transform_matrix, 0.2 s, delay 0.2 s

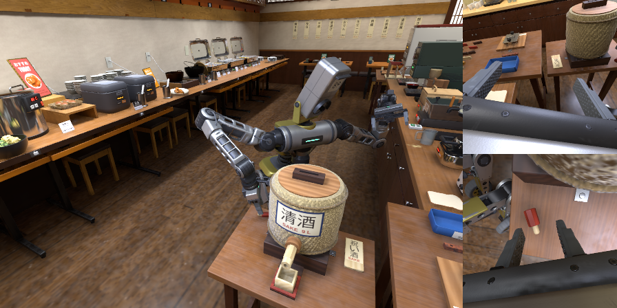R 256 -334 767, 8 32 -95, 90 -44 -7, 49. L 265 277 1057, 71 -64 -30, -70 -61 -37, 110. Base. Camera 1010 -701 1446, -85 27 -45, 32 95 -3
right matrix: 0.436 0.897 0.077 0.256 0.842 -0.437 0.316 -0.334 0.317 -0.073 -0.946 0.767; gripper: 0.049
left matrix: -0.056 -0.705 0.707 0.265 -0.471 -0.606 -0.641 0.277 0.880 -0.369 -0.298 1.057; gripper: 0.110
base: 0.000 0.000 0.000

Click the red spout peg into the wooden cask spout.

right matrix: 0.347 0.934 0.089 0.246 0.905 -0.359 0.230 -0.312 0.247 0.001 -0.969 0.759
left matrix: -0.057 -0.705 0.707 0.265 -0.470 -0.606 -0.642 0.277 0.881 -0.369 -0.297 1.057
